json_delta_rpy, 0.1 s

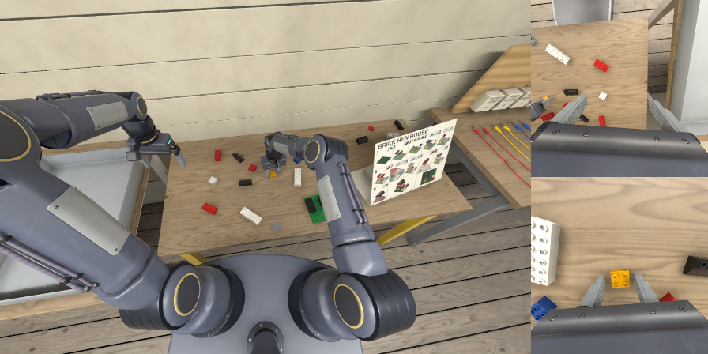R 611 -21 15, 0 0 -100, -31 95 0, 50. L 437 345 307, 0 0 -100, 0 100 0, 110. Base. Camera 44 3 835, 55 1 -84, 2 -100 0

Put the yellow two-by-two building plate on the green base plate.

{"right": {"grip": 0.09}}
